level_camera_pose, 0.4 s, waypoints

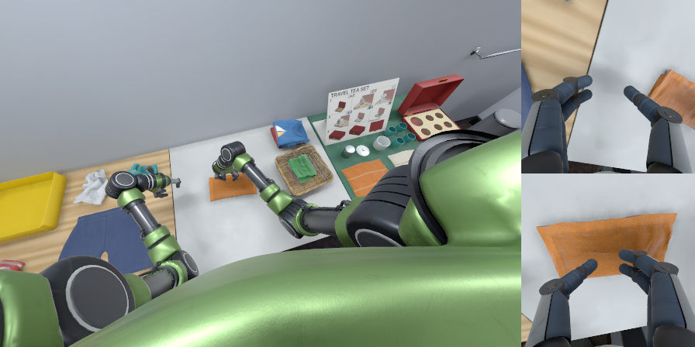R -159 815 369, 7 100 1, 98 -8 17, 30, tips 0 -24 146, 12 23 147, -12 23 146. L -414 772 293, -4 99 14, 86 -4 51, 45, tips 0 31 146, 12 -30 147, -12 -30 147. Base. Camera 1682, 0 90 44, 100 0 0
R460704342507600501598492517030t500500500i500500500m500500500 L396693323496599514586496551045t500500500i500500500m500500500 B500500500

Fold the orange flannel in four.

R443708336510600502598490518030m500501500 L390688311495598517579494562045
